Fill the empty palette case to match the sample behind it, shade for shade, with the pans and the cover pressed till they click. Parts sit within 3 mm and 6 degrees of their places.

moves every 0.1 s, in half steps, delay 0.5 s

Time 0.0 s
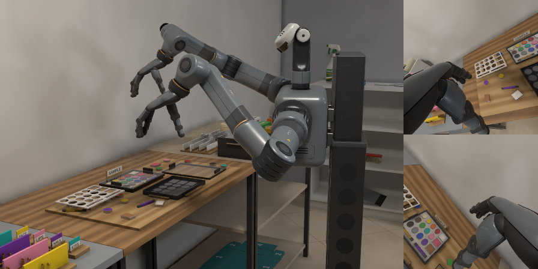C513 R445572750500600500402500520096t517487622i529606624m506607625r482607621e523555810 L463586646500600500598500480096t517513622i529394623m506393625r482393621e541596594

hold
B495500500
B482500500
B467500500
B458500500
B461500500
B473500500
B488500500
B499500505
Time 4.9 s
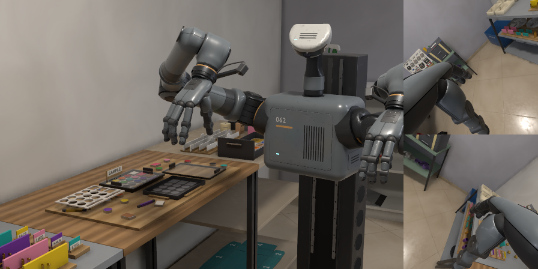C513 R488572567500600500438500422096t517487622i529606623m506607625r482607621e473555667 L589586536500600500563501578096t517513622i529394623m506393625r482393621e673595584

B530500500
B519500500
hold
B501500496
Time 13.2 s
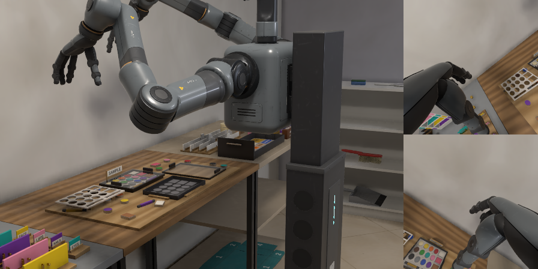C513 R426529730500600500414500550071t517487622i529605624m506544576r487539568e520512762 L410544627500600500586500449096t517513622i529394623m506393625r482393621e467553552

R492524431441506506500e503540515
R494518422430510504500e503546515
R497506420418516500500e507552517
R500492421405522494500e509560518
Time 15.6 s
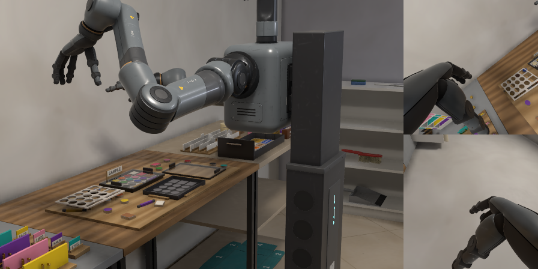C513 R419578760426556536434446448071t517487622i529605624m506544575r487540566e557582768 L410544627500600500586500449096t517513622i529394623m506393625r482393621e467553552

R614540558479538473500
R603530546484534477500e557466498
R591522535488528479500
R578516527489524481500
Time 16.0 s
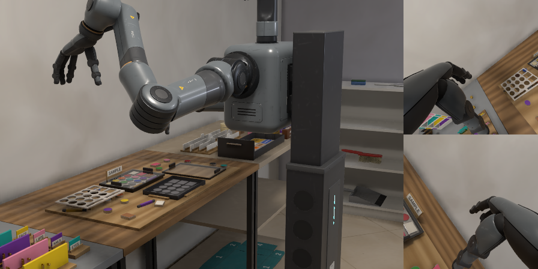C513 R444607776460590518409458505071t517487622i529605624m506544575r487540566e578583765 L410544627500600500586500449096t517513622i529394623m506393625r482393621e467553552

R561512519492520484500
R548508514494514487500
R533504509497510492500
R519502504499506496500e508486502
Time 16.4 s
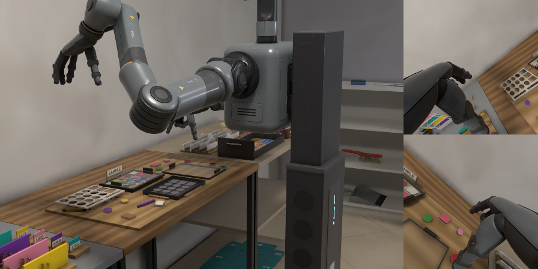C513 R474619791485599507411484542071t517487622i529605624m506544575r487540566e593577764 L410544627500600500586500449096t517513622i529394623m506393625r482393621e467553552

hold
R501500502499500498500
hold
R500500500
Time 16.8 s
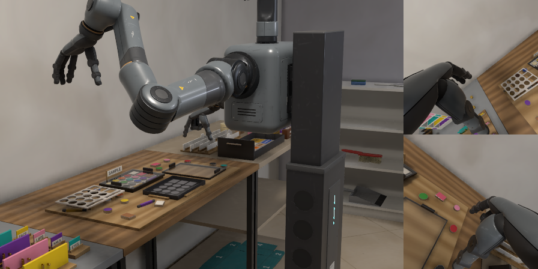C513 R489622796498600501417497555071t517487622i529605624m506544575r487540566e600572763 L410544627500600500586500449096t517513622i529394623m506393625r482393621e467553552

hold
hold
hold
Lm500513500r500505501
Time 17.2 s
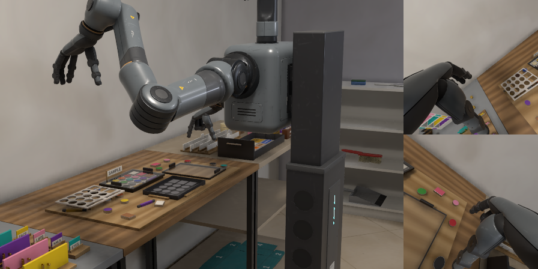C513 R492622796500600500418500558071t517487622i529605624m506544575r487540566e601570764 L410544627500600500586501449096t517513622i529394623m506393625r482393621e467553552

Lm500539491r502527499
Li500501500m500556469r505559478
Lm500547455r504559453
Lm500524461r502535449
hold
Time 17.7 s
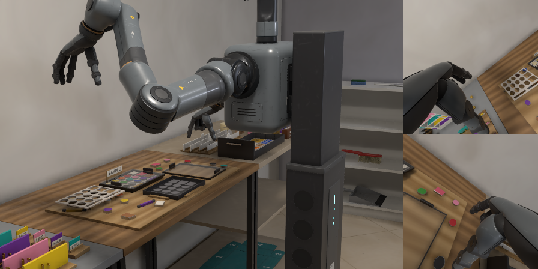C513 R492622796500600500418500558071t517487622i529605624m506544575r487540566e601570764 L410544627500600500586500449096t517513622i529394623m506393625r482393621e467553552

hold
Lm500500498r500500496
hold
L497504502r500500499
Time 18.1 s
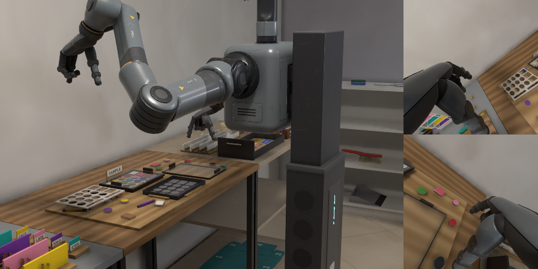C513 R492622796500600500418500558071t517487622i529605624m506544575r487540566e601570764 L410544627500600500586500449072t517513622i529395624m506453588r487457588e467553552

L490510507502496499500e497506502
L482520509505492497500e493512507
L474530515506490494500e491514508
L467540520506488494500e487516513
L462550526507488493500e485522517
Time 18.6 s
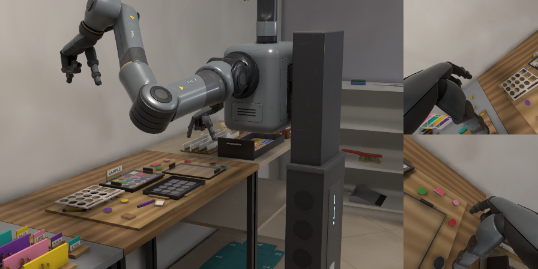C513 R492622796500600500418500558071t517487622i529605624m506544575r487540566e601570764 L410544627500600500586500449071t517513622i529395624m506456575r487460567e467553552

L459562532507486493500e483524521
L459570539506484494500e483524521
L461578546506484494500e481526525
L462586552504484495500e478528532
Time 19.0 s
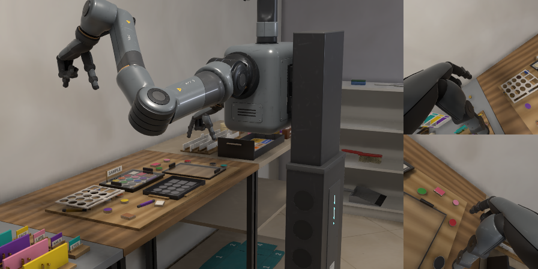C513 R492622796500600500418500558071t517487622i529605624m506544575r487540566e601570764 L407548629502600503589499454071t517513622i529395624m506456575r487460566e466555554

L469594557502486496500
L477598563501488497500
L484600566498490501500e478524536
L491598569497492502500e478520536
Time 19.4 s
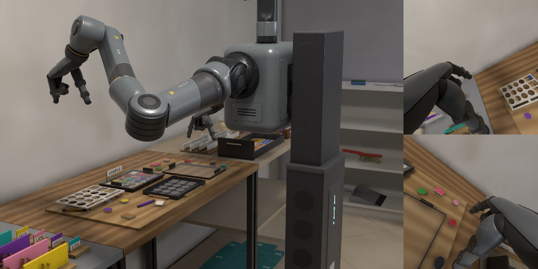C513 R492622796500600500418500558071t517487622i529605624m506544575r487540566e601570764 L398561636508599508593496464071t517513622i529395623m506456575r487460566e462559558

L500594568496496505500e481520537
L507592568496498505500e483518536
R500500500 L513586563496500505500e483516536
L517578558496504508500e485514532
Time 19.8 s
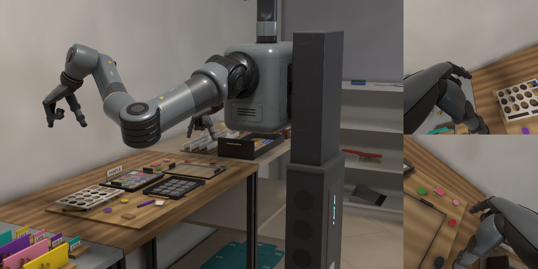C513 R492622796500600500418500558071t517487622i529605624m506544575r487540566e601570764 L391582648511599511596492474071t517513622i529395623m506456575r487460566e457566565

L521570553496506508500e487510528
L523560545496506508500e489508527
L520550537496506508500e491506523
L517542529497506507500e492504517
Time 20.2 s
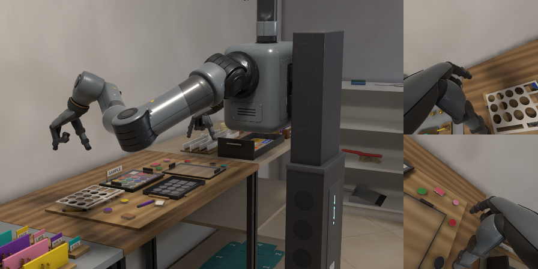C513 R492622796500600500418500558071t517487622i529605624m506544575r487540566e601570764 L390603662509599507597493478071t517513622i529395623m506456575r487460566e452570574

L514530522499504506500e495502511
L511518512e497502507
L506508506500502500500
hold
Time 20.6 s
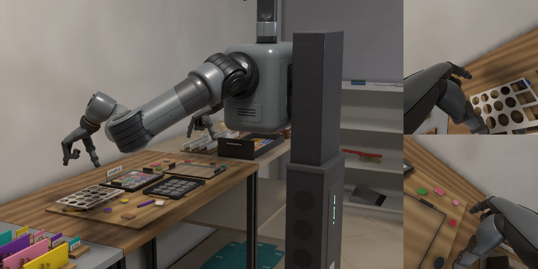C513 R492622796500600500418500558071t517487622i529605624m506544575r487540566e601570764 L394619674504600503597497475071t517513622i529395623m506456575r487460566e449572581

hold
hold
Rt500505501i499490501 L500522500t500495501i499510501
Rt500510502i499485502 L500546500t500490502i499516502
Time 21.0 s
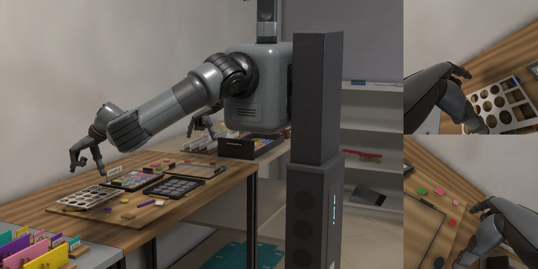C513 R492622796500600500418500558071t517487622i529605624m506544575r487540566e601571764 L397625678500600501596501472071t517513622i529395623m506456575r487460566e448573584

Rt500510501i499485501 L500552500t500490501i499515501
Rt500512500i499487500 L500546500t500488500i499513500
Rt500512500i499489500 L500528500t500488500i499511500
Rt500512500i499488500 Lt500488500i500506500
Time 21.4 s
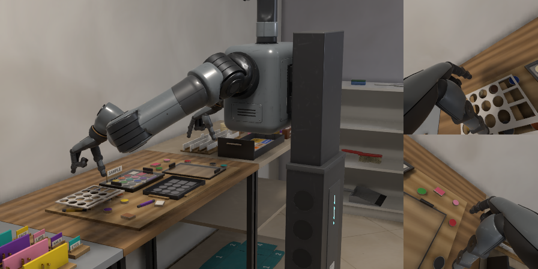C513 R492622796500600500418500558071t517487622i529605624m506544575r487540566e601571764 L397626679500600501596501471070t517513622i529395624m506456575r487460566e448573584

Rt500514500i499488500 Lt500488500i500505500
Rt500512500i499488500 Lt500495500i500504500
Rt500510500i499488500 Lt500497500
Rt500508500i499488500 Lt500498500
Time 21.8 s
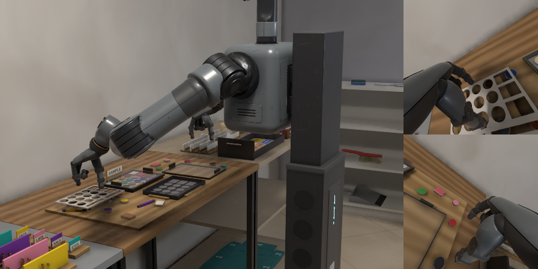C513 R492622796500600500418500558047t517501623i527585625m506544575r487540566e601571764 L397637679500600501596500471047t517499623i527415625m506456575r487460566e450577586

Rt500508500i500494500
Rt500509500i500495500 Lt500497500i500504500m500500499
Rt500510500 Lt500499500i500499500m500500499
Rt500507498i499490497m500500499 Li500499500m500501500
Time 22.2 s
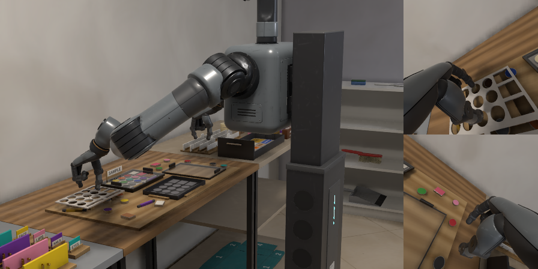C513 R492622796500600500418500558025t517516624i526571625m506544575r487540566e601571764 L397637679500600501596500471032t517488624i526422625m506456575r487460566e450578586

Rt499500500i500499500m500500499 Lm500500501
Rt500502500m500499500 L497512495
Rt501508498i500494497m500500499r500500499 L492528491498498501500
Rt500499500i500502500m500500499 L493530493498496501500
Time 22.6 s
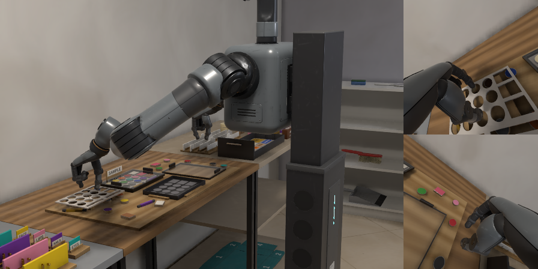C513 R492622796500600500418500558010t517526624i525562625m506544575r487540566e601571764 L397637679500600501596500471028t517485624i526424625m506456575r487460566e450578586

Rt499500501m500500501r500500501 L497518495
Rt499498501m500500501r500500501 L499510498
L500510500
Rt500501500
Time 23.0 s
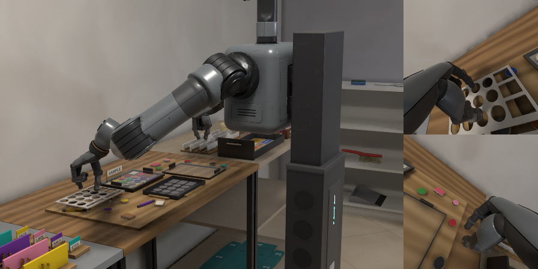C513 R492622796500600500418500558004t517530623i525559625m506543575r487540566e601571764 L396639678500600501596500472029t517485624i526423625m506456575r487460566e450578586

hold
hold
hold
Lt500499500i500501500
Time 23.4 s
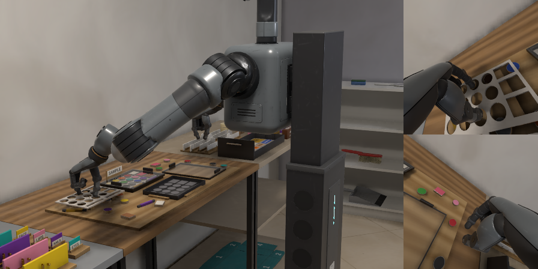C513 R492622796500600500418500558004t517532623i525560625m506544575r487540567e601571764 L396643677500600500596501473029t517485624i526423625m506456575r487460566e451580586

Lt500495500i500505500
hold
Lt500495500i500505500
Lt500496500i500505500
Lt500499500i500502500
Lt500494499i499507498m500500498r500500499
Lm500500497r500500497
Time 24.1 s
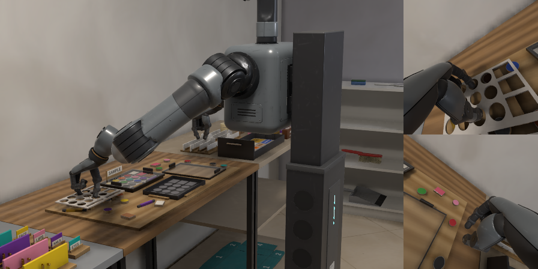C513 R492622796500600500418500558003t517532624i525560625m506544575r487540567e601571764 L396644677499600500596501473027t517484624i526424625m506456575r487460566e451580587

Lt500492499i499507499
Lm500500497r500500497
Li500505499m500500497
Lt501494499i500507499m500500497r500499498
L500502500t501493499i500507499r500499498
L502498499t501493499i500508498m500500498r500499498
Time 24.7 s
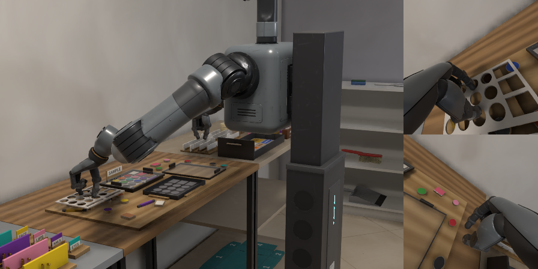C513 R492622796500600500418500558003t517532624i525560625m506544575r487540567e601571764 L396644677499600501596501473020t517480623i526430624m506456574r487460565e451580587

L502496499t501493499i500508498m500500498
L499494498t501492498i499509497m500500497r500500498
L499490498t501490498i499510497
L500486500m500499498r500499498e494488499
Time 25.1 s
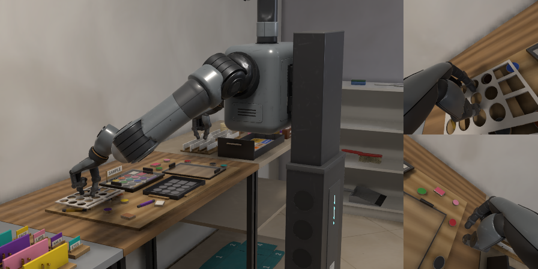C513 R492622796500600500418500558003t517532624i525560625m506544575r487540567e601571764 L396643677499600501596501473013t517475623i525433624m506456570r487459562e451580586

L513480508t501488497i499511496m500499498r500499498
L531474518
L556478530
L579488539
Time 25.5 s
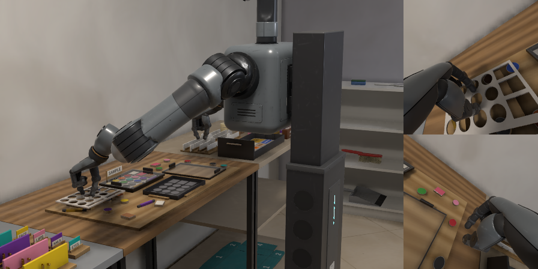C513 R492622796500600500418500558003t517532624i525560625m506544575r487540567e601571764 L396643677499600500596501473012t517474623i525435624m506456567r487458560e451580586

L588496545
L589498546e506526530
L591500545e506526534
L591498545e510528539
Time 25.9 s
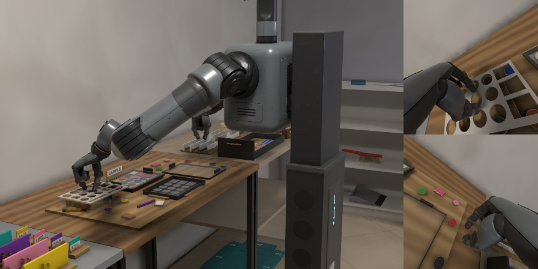C513 R492622796500600500418500558003t517532624i525560625m506544575r487540567e601570764 L399639679499600501596501473013t517474623i525435624m506455565r487458558e450578586

L590498548e513530544
L589498546e513530549
L589498546e515530550
L589498546502500499500e520528554
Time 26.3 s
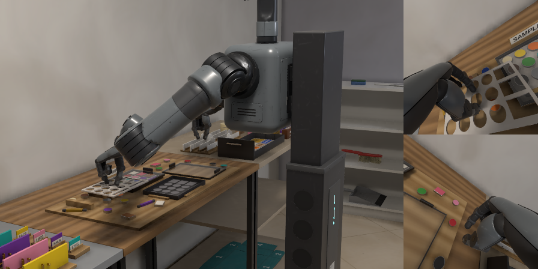C513 R492622796500600500418500558003t517532624i525560625m506544575r487540567e601570764 L417637688499600500596501473013t516474623i525435624m506455565r487458557e452584591

L588500545e522526555
L588502545e525526558
L569510535
L544520523
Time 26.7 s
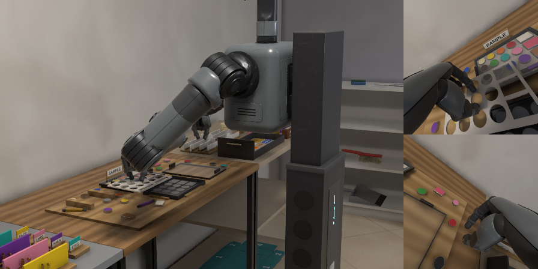C513 R492622796500600500418500558003t517532624i525560625m506544575r487540567e601570764 L437637698499600500596501473013t516474623i525435624m506455565r487458557e455590601

L521520510
L507510503502502499500
hold
hold
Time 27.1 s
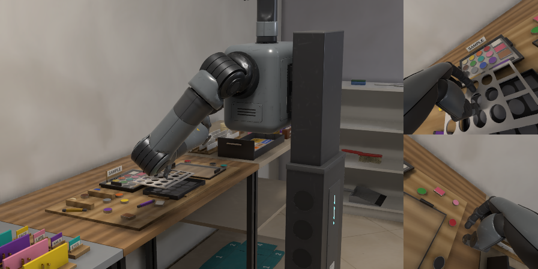C513 R492622796500600500418500558003t517532624i525560625m506544575r487540567e601570764 L455638707500600501596501473013t516474623i525435624m506455565r487458557e460596614

L501510497498498497500
L501522494498498494500
L502520496
L499512498
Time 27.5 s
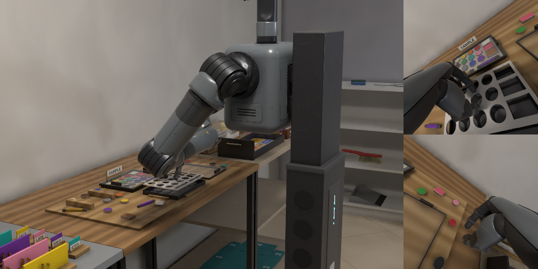C513 R492622796500600500418500558003t517532624i525560625m506544575r487540567e601570764 L463641712500600501596501473013t516474623i525435624m506455565r487458557e463599617

L500508500
L500508500
L500506500
hold
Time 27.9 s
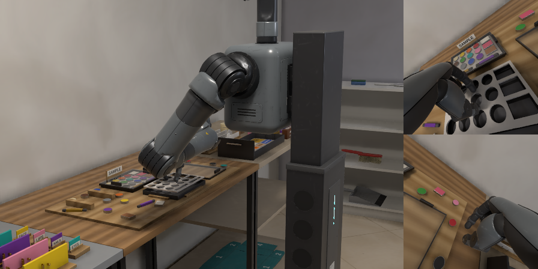C513 R492622796500600500418500558003t517532624i525560625m506544575r487540567e601570764 L463644711502600500596498473013t516474623i525435624m506455565r487458557e463599617

hold
hold
L500504500
L502508499499498503500
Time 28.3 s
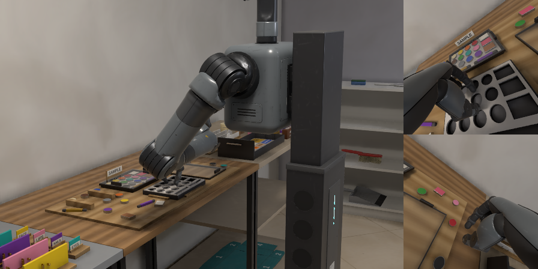C513 R492622796500600500418500558003t517532624i525560625m506544575r487540567e601570764 L463646711502600501596498473013t516474623i525435624m506455565r487458557e464600616

L502510499
L500508500500500500500
hold
hold
R508526494500498500500t500498500i500502500 Li499512497m500500499r500500499
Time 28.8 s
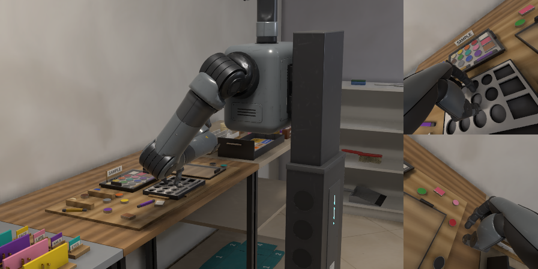C513 R492622796500600500418500558003t517532624i525560625m506544575r487540567e601570764 L463647711502600501596498473013t516474623i525435624m506455565r487458557e464600616

R519556489 L499500498t501492498i499507498m500501501r500500501
R528578484500496500500 Lt501500500i500499500m500501506r500501505
R534584479500494500500 L500498500t501505500i501493500m500500508
R541558475500494500500 L500496500t501506501i501492501m500499507r500502507
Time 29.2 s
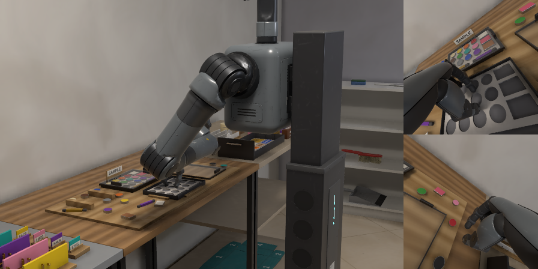C513 R492622796500600500418500558003t517532624i525560625m506544575r487540567e601570764 L463648711502600500596499474013t516474623i525435624m506455565r487458557e465600616

R543524474 L500494500m500500505r500501505
R528504484 L500488500r500501504
L499478498e491492501
L496454493500502500500m500500501e483486497
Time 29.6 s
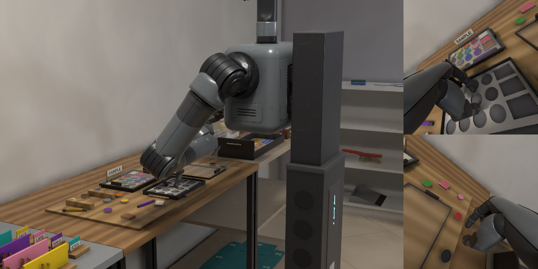C513 R495633794500600500417500556006t517531624i525562625m506544575r487540567e603574760 L463648711502600500596499474012t516474623i525435624m506456566r487458559e464600616

R498500501500498500500 L488430486500504500500e479484490
L474420469500504500500e477482472
L461424449498504501500e473476453
L448440434498506501500e473470431
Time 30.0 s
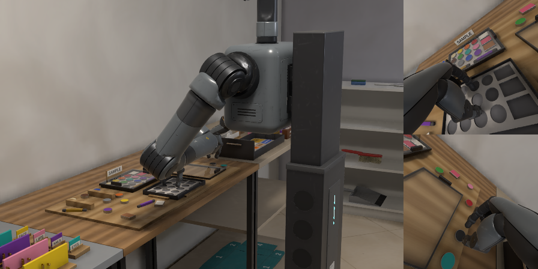C513 R503641790500600500416500554006t516531624i525562625m506544575r487540567e610575755 L463647711502600500596499474022t517480624i526427625m506456574r487460566e464600616

R499500498 L440458425500506500500e478466414
L435474421500504500500e488462402
L434486419498504501500e495456400
L434494416498506501500e504450398
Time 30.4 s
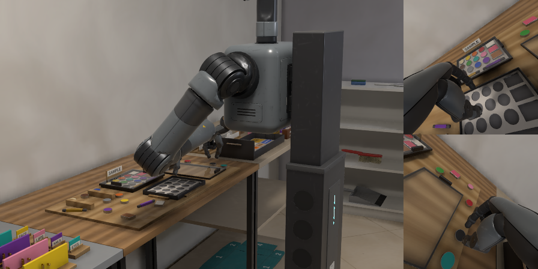C513 R503641790500600500415500553006t516531624i525562625m506544575r487540567e610574755 L460633707502600501596499472022t517481624i526427625m506456575r487460567e460596613

L434498416501506502500e511444398
L433500418501504502500e516438405
L433502418498504501500e518430416
R501500502 L433502418498504501500e523424422
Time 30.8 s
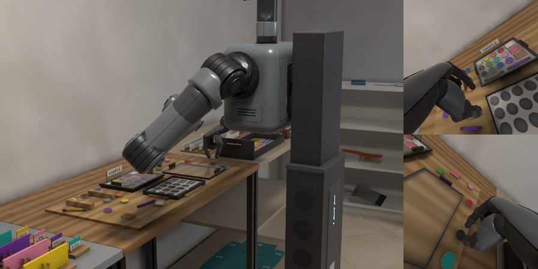C513 R503641790500600500415500553006t516531624i525562625m506544575r487540567e610574755 L448623692501600501595499468022t517481624i526427625m506456575r487460567e455589595

L433502418501506502500e526418432
L433502418501506502500e526416442
R499500498 L437502420500504500500e523418456
L449504435500502500500
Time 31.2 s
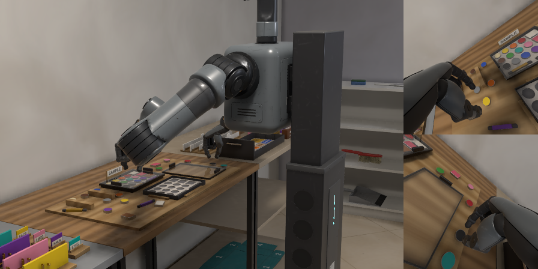C513 R503641790500600500415500553006t516531624i525562625m506544575r487540567e610574755 L433622673500600501593500464022t517480624i526427625m506456575r487460567e457577573

L463506455
L483506478
R501500502 L496502493498502501500
hold
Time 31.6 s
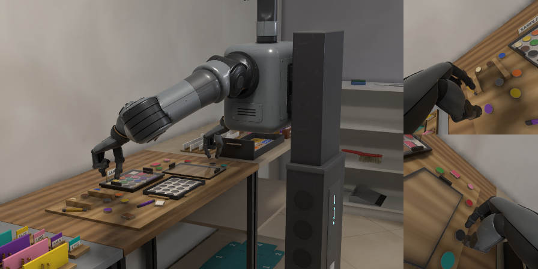C513 R503641790500600500415500553006t516531624i525562625m506544575r487540567e610574755 L418622655500600501592501460022t517480624i526427625m506456575r487460567e462559558

hold
hold
hold
R499516498501500502500 L500500500
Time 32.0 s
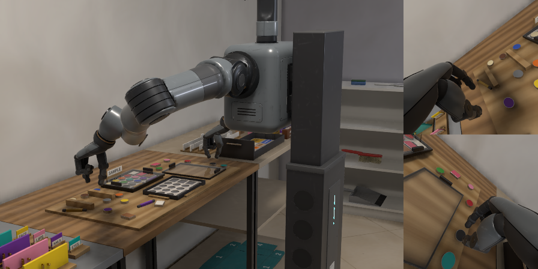C513 R503641790500600500415500553006t516531624i525562625m506544575r487540567e610574755 L410623645500600501591501459022t517480624i526427625m506456575r487460567e465549553

R499532498
R500530500499500503500
R500520500
R500510500
R500504500
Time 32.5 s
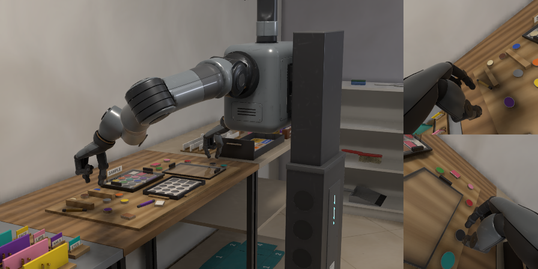C513 R503641790500600500415500553006t516531624i525562625m506544575r487540567e610574755 L410623645499600500591501458022t517480624i526427625m506456575r487460567e465549553

hold
hold
Rt501505500i500496500
hold
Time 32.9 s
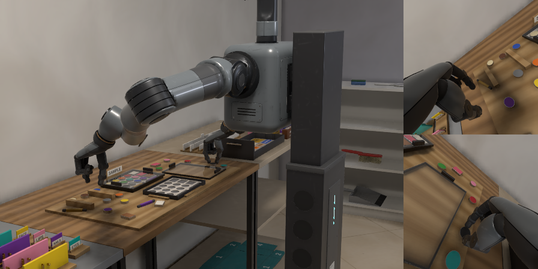C513 R503647790498600500415498553006t516531624i525562625m506544575r487540567e609578753 L409623645499600500591501458022t517480624i526427625m506456575r487460567e465549553

Rt500506500i499496500
Rt500507500i499494500
hold
Rt500507499i499493499
Rt501506499
Rt501507498i499493498r500500499
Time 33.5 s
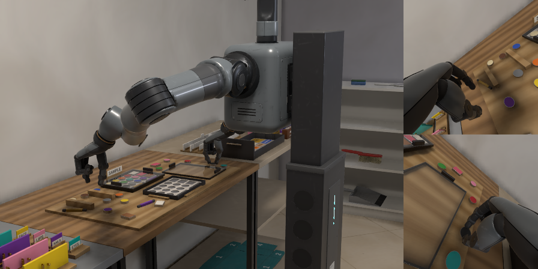C513 R503647790498600500415498553005t517531624i525561625m506544575r487540567e609578753 L410623645499600500591501458022t517480624i526427625m506456575r487460567e465549553

Rt502511497i499489496m500500497r500500497
Rt502514496i499487495
Rm500500497r500500497
Rm500500497r500500497
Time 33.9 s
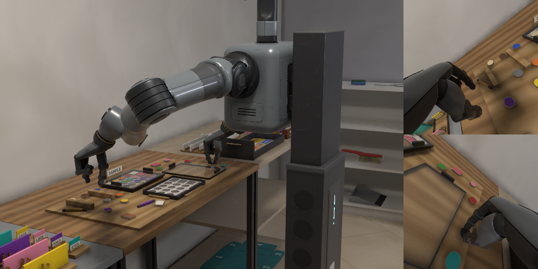C513 R502646790498600501415498553000t516535625i524557626m506544575r487540567e609578753 L410623644499600500591501458022t517480624i526427625m506456575r487460567e465549553

R503506501m500500497r500500497
R503504501
R503496501m500500497r500500497
R503480501
R494464484
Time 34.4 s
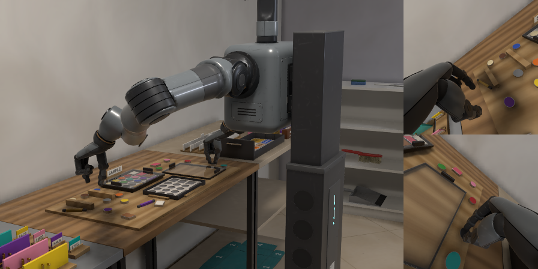C513 R502646790498600501415498553000t516535625i524557626m506544572r487540564e609578753 L410623644499600500591501458022t517480624i526427625m506456575r487460567e465549553

R484462458m500500497r500501498
R472472432
R464488414
R463496405m500501498r500501499e477544484
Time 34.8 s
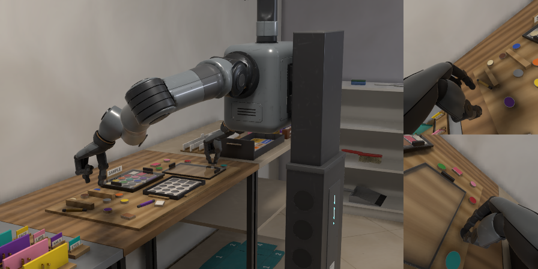C513 R503646790498600500415498553000t516536625i524557626m506544569r487541560e609578753 L409623645499600500591501458022t517480624i526427625m506456575r487460567e465549553

R461500403e473546485
R461500403500500500500e466548482
R461500403e461550478
R461500403e456550477
